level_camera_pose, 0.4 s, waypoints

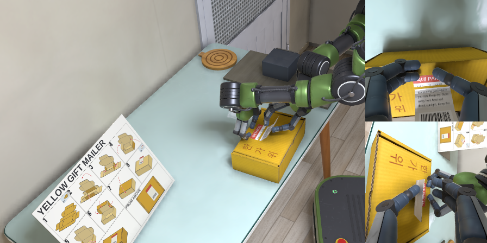R 155 965 1060, -79 60 -11, -61 -76 22, 22, tips 0 -20 146, 12 19 146, -12 19 146. L 85 1033 1108, 3 100 5, 63 -6 78, 20, tips 0 19 129, 12 -18 130, -12 -18 130. Base. Camera 1114, -9 65 76, 99 14 0
R539741515421560489439424522022t500500500i500500500m500500500 L521758527503600505563494578020t500500500i500500500m500500500 B500500500

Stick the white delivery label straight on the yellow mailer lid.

Ri500499500m500499500 L521760528504600505563493578021i500496502m500501504
